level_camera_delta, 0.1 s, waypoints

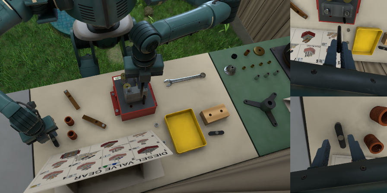R -336 829 209, -1 100 1, 83 0 56, 38. L 23 606 332, 1 100 -8, 99 0 13, 10. Base. Camera 881, 5 90 43, 100 -5 0

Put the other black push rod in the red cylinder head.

R500500500 L470530499500497500490 B500500500
